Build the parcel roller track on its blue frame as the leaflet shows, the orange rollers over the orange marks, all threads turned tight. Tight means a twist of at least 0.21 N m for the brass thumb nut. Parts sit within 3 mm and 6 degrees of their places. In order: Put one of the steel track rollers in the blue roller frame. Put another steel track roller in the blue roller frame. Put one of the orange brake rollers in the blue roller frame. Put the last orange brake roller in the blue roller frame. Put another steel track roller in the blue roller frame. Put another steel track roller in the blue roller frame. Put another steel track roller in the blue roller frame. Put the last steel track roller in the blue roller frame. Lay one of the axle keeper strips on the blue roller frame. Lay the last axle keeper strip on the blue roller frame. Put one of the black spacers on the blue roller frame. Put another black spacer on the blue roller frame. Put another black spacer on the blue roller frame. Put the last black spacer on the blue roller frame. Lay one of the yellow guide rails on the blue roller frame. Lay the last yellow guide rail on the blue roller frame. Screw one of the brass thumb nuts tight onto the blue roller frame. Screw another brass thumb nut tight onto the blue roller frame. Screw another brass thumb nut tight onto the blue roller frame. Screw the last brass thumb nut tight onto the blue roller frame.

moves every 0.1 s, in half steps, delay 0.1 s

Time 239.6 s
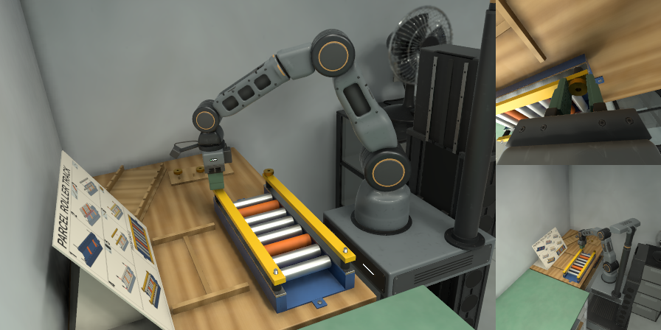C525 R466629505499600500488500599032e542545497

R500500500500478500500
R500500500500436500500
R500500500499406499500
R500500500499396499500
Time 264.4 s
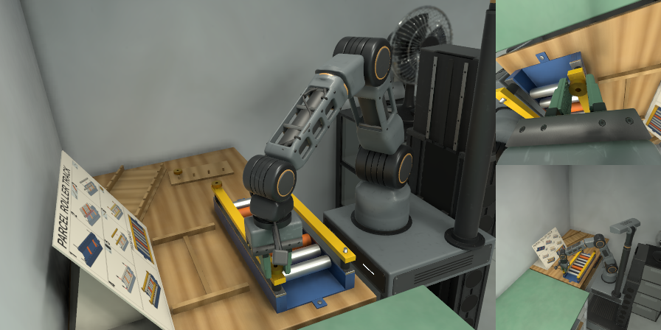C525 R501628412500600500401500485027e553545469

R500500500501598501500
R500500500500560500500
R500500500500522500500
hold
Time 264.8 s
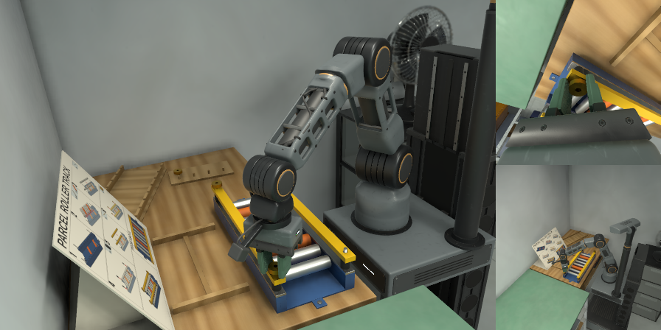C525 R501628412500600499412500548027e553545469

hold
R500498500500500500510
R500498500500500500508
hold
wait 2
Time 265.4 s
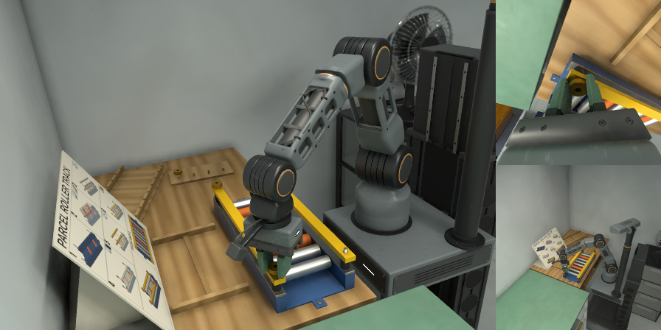C525 R501628412500600499413500550027e553545469

hold
R500502500500492500500
R499502501500456500500
R499500501500418500500
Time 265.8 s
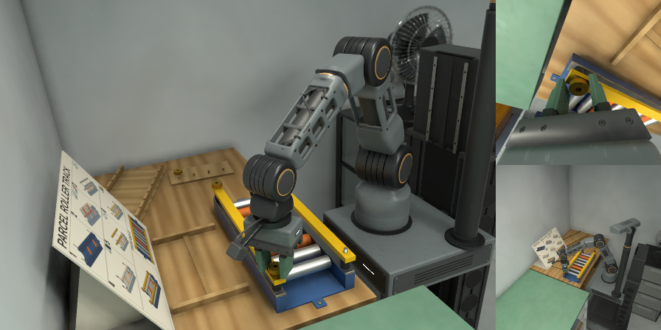C525 R501628411500600499412500548035e553545469

R500500500500400500500
R500500500500396500500
R500500500501394499500
R500500500501394499500
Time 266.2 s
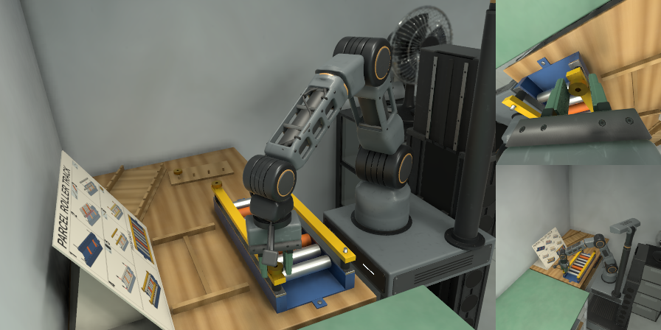C525 R501628412500600500402500481035e553545469

R500500500499396499500
R500500500499396499500
R500500500500396500500
R500500500500396500500
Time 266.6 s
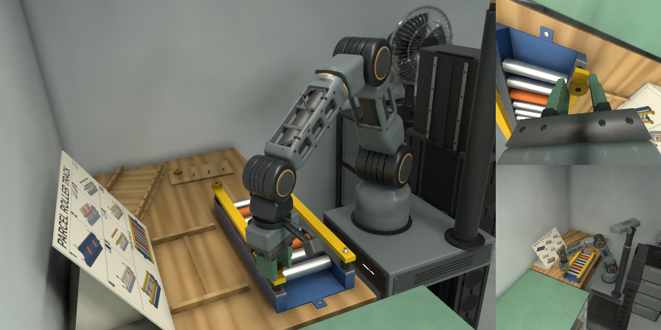C525 R501628412500600500444500417035e552545469

R500500500499396499500
R500500500499396499500
R500500500500396500500
R500498500500396500500
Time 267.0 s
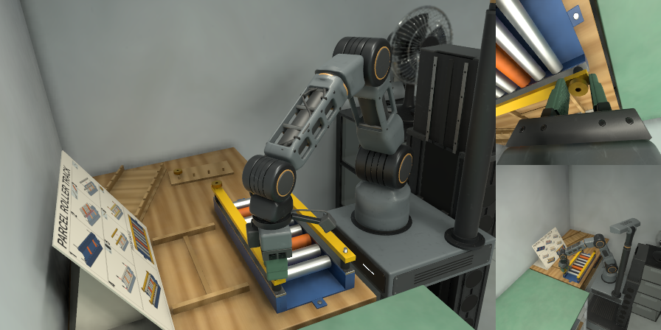C525 R501628411500600499520499402035e552545469

R500498500500396500500
R500500500500396500500
R500500500501396499500
R500500500501396499500
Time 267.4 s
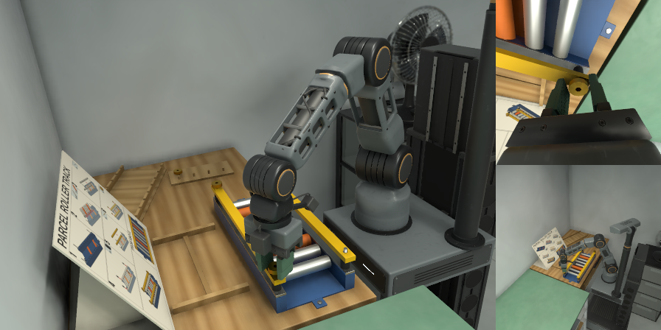C525 R501628411500600500583500444035e553545469

R500500500499396499500
R500500500499396499500
R499500501500396500500
R500500500500396500500
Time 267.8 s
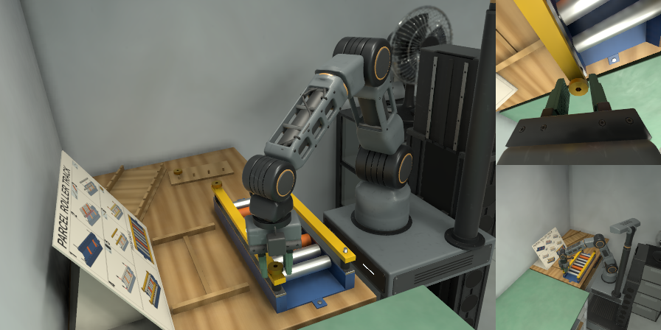C525 R501628411500600500598500520035e552545469

R500500500500396500500
R500500500500396500500
R500500500499396499500
R500500500499396499500
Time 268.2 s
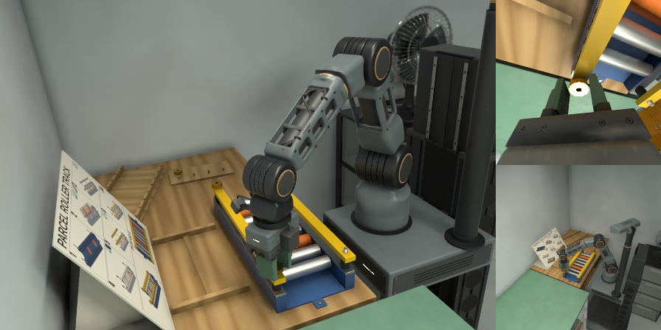C525 R501628411500600500556500583035e552545469

R499500501500396500500
R500500500500402500500
R500500500500438500500
R500500500500478500500
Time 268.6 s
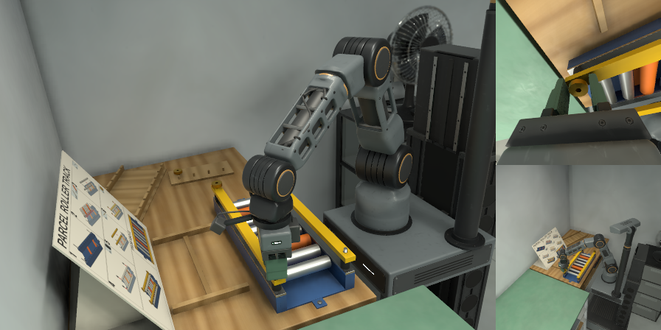C525 R501628411500600500482500598035e552545469

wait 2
R500500500500502500465
hold
R500500500500500500500
hold
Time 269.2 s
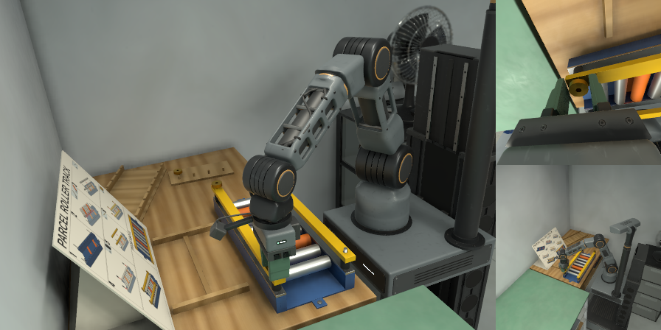C525 R501628411500600500473500596034e552545469

hold
hold
R500500500500524500500
R500500500500564500500
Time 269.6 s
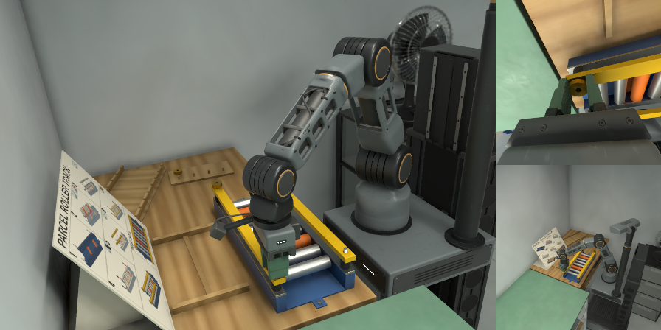C525 R501628411500600500473500596027e552545469

R500500500500594500500
R500500500500604500500
R500500500501604501500
R500500500501604501500
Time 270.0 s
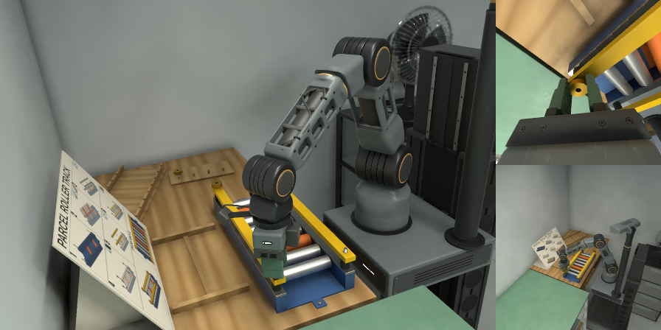C525 R501628412500600500534500594027e552545469

R500500500501604501500
R500500500501604501500
R500500500501604501500
R500500500501604501500
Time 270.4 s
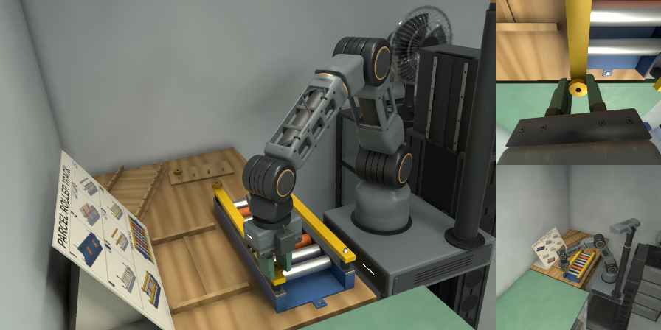C525 R501628412500600500590500543027e552545469

R500500500501604501500
R500500500501604501500
R500500500501604501500
R500500500501604501500
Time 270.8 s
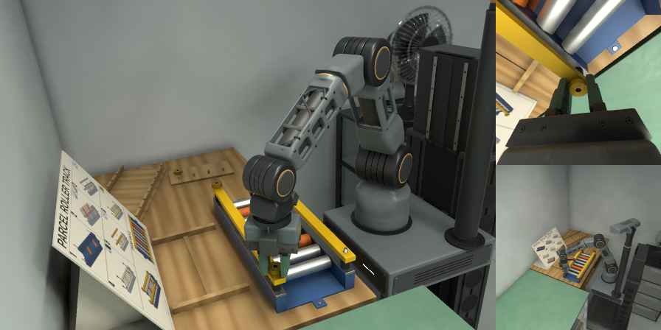C525 R501628412500600500594500466027e552545469

R500500500501604501500
R500500500501604501500
R499500499501604501500
R500500500501604501500
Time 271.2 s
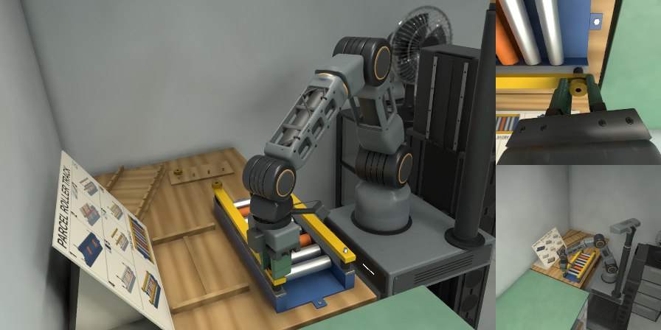C525 R501628412500600499543499410027e552545469

R500500500501604501500
R500500500503604500500
R499500501503604500500
R499500501503604500500
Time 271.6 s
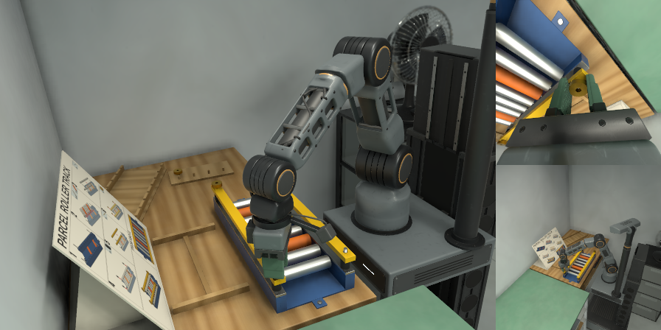C525 R501629411500600499467499406027e553545469

R499500501503604500500
R499500501503604500500
R499500501503604500500
R499500501503604500500
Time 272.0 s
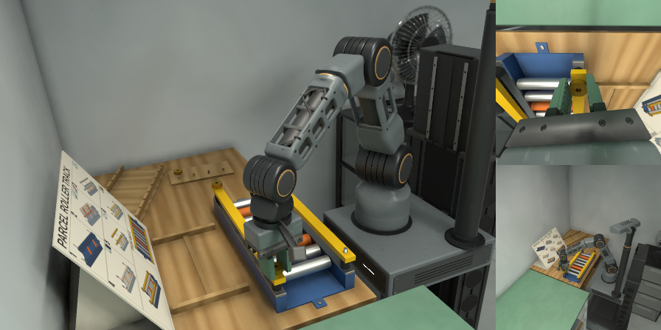C525 R501629411500600499410499457027e553545469

R499500501503604500500
R499500501501604501500
R500500500501580501500
R500500500501540501500
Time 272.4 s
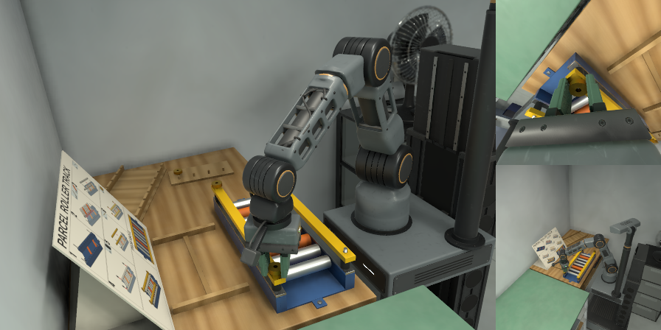C525 R501629411500600500406500533027e552545469

hold
hold
R499500501500500500510
R499500501500500500508
hold
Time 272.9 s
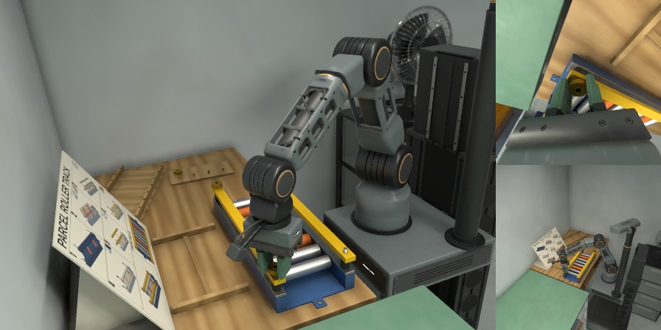C525 R501629411500600499413500549027e552545469

hold
hold
hold
R501500499500492500500
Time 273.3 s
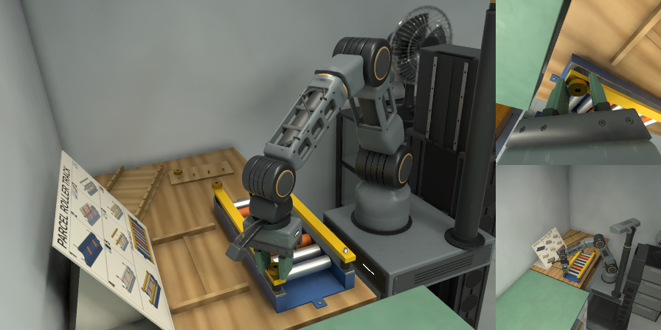C525 R500629412500600500413500549035e552545469

R501500499500456500500
R500500500500418500500
R500500503500400500500
R501500501500396500500
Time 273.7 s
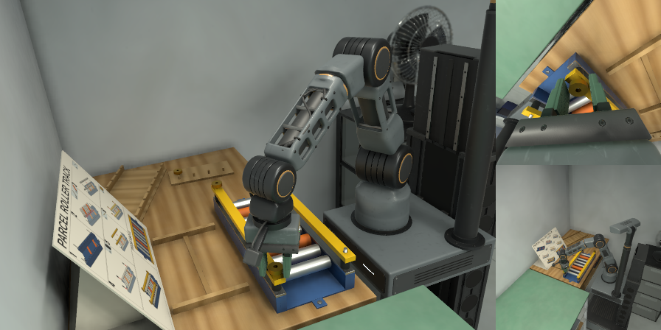C525 R501629411500600500400500510035e552545469

R500500500500396500500
R499500499500396500500
R500500500500396497500
R500498500500396497500
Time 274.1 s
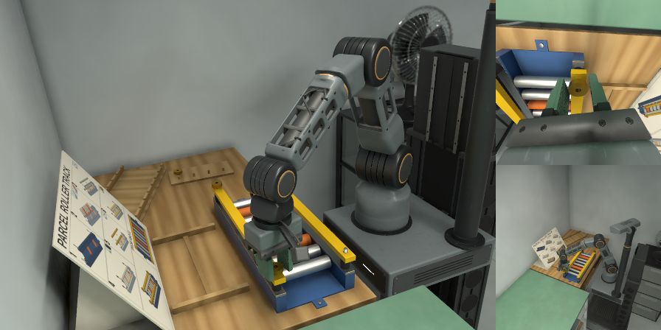C525 R501629411499600500423500436035e552545469

R499500501500396500500
R500500500500396500500
R500500500499396499500
R500500500499396499500
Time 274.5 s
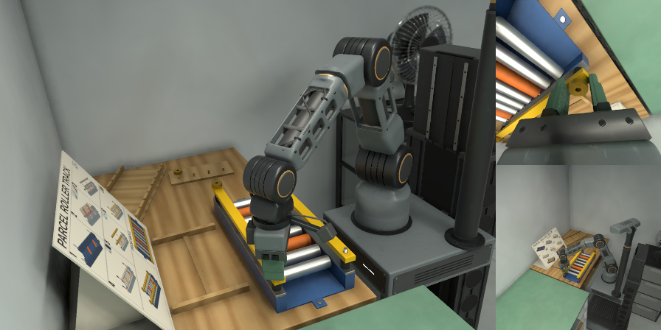C525 R501629411500600500491500400035e552545469

R500500500500396500500
R500500500500396500500
R500500500500396500500
R500500500500396500500
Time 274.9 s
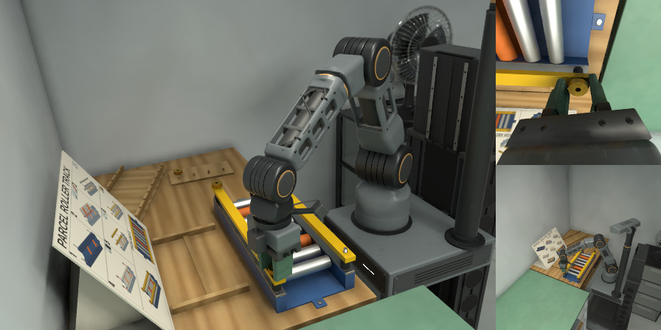C525 R501629411500600500564500423035e552545469

R500500500500396500500
R500500500501396499500
R500500500501396499500
R500500500499396499500
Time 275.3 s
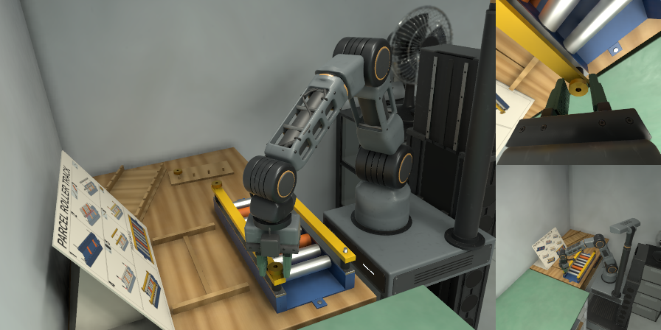C525 R501629411500600500600500491035e552545469

R500500500499396499500
R499498501500396500500
R500500500500396500500
R501500501500404500500
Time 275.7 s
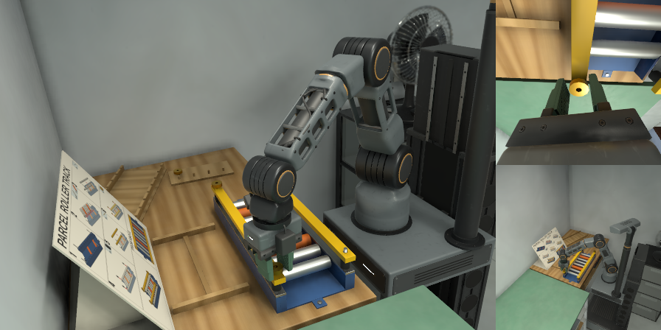C525 R501629411500600500577500564035e552545469

R500500500500440500500
R500500500500478500500
R500500500
hold
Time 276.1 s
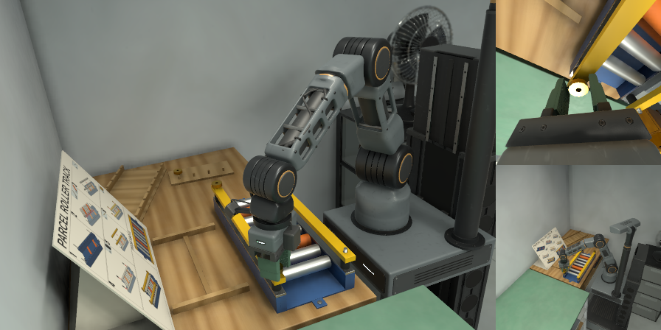C525 R501629412500600500549500587035e552545469

R500498500500502500465
hold
hold
hold
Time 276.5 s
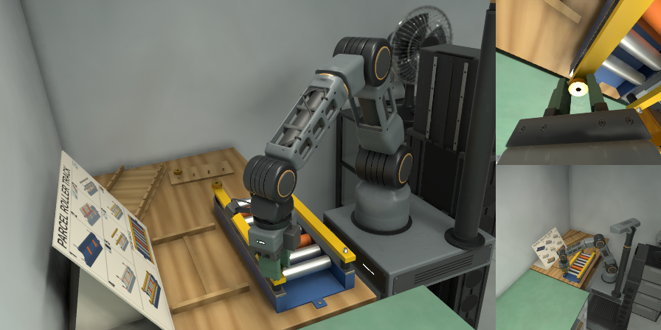C525 R501628412500600500549500587028e553545469

hold
hold
R500500500500506500500
R500500500500542500500
R500502500500582500500
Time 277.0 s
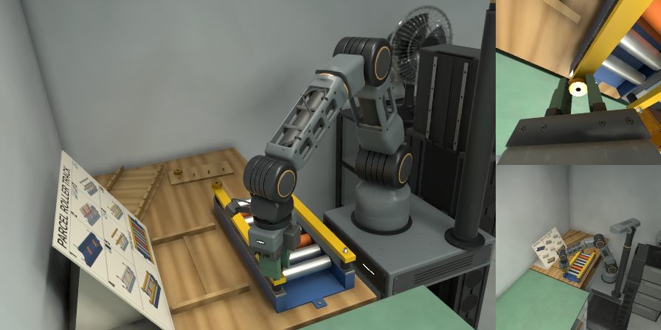C525 R501628412500600500551500586027e553545469

R500502500500602500500
R500502500500604500500
R500502500501604501500
R500502500501604501500
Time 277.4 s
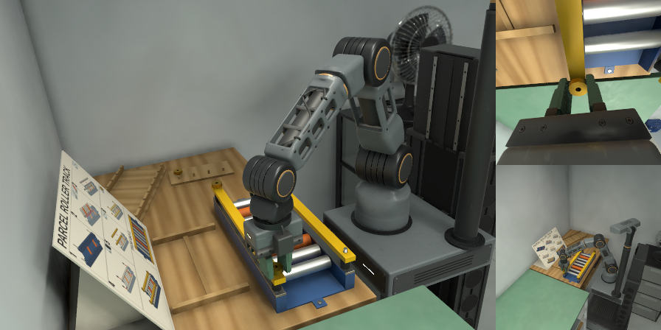C525 R501628411500600500594500534027e552545469

R500502500501604501500
R500502500501604501500
R500502500501604501500
R500502500501604501500
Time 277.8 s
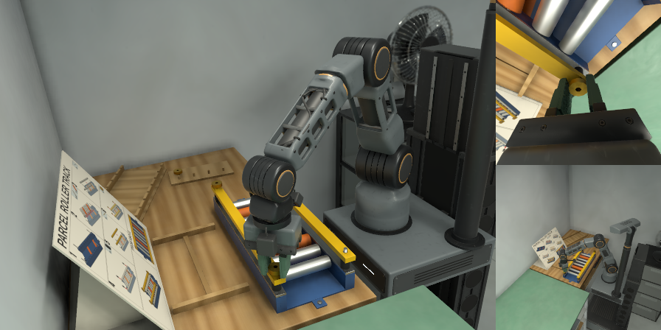C525 R501629411500600500591500458027e552545469

R500502500501604501500
R500502500501604501500
R500502500501604501500
R500500500501604501500
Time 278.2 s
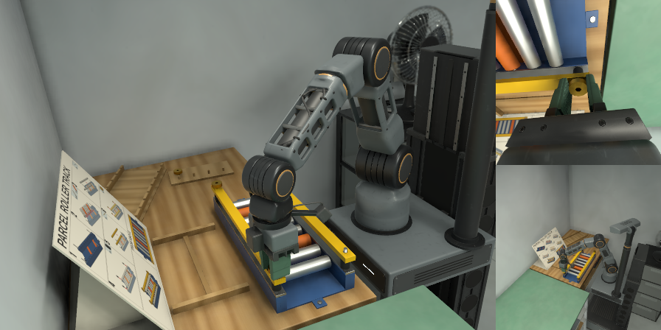C525 R501629412501600499534499406027e552545469

R500500500501604501500
R500500500503604500500
R500500500503604500500
R500500500503604500500
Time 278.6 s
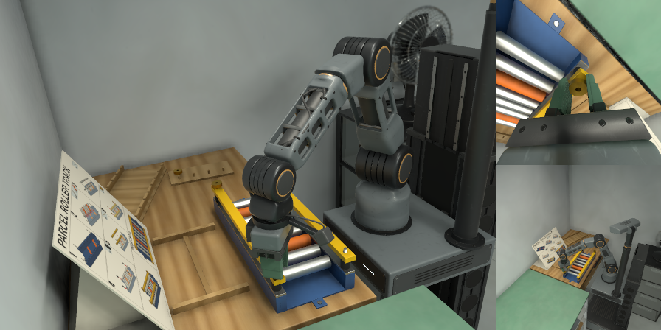C525 R501629412500600499458499409027e552545469

R500500500503604500500
R500502500503604500500
R500502500501604501500
R500502500501606501500
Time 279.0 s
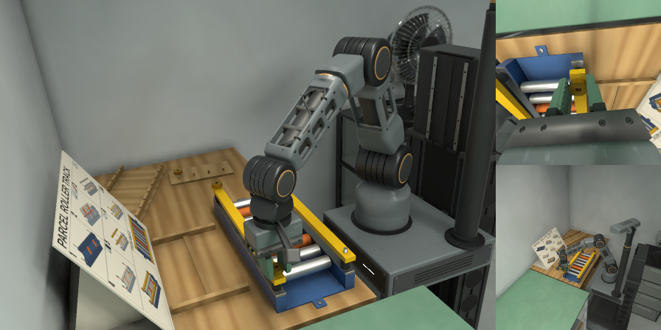C525 R501629412500600499406500465027e552545469

R500500500501604501500
R500500500501596501500
R500500500501562501500
hold
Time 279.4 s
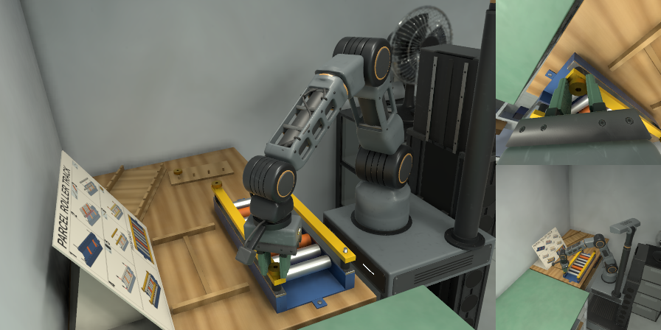C525 R501629412500600500408500540027e552545469

hold
hold
R500500500500500500510
R500500500500500500508
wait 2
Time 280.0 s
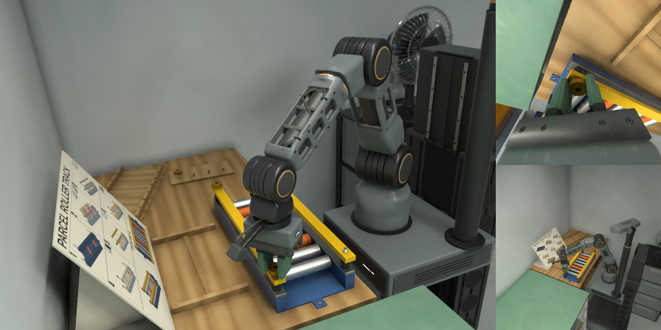C525 R501629412500600499413500549027e552545469

hold
hold
R500500500500476500500
R500500500500434500500
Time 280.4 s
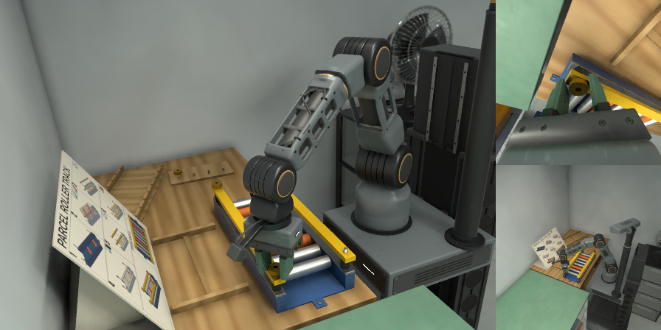C525 R501629412500600500412500547035e552545469

R499500501500406500500
R499500501500398500500
R500500500500396500500
R500500500500396500500
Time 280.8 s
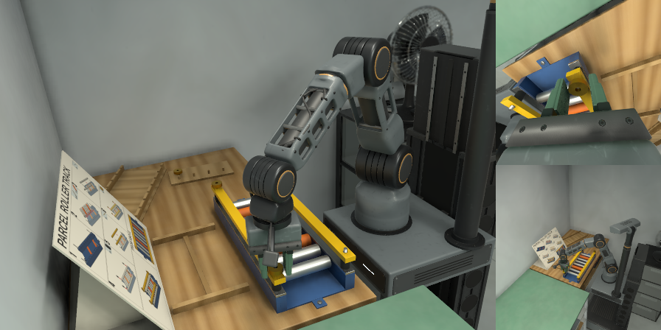C525 R501629412500600500402500480035e552545469

R500500500501396499500
R500500500500396497500
R499500499499396499500
R500500500500396500500
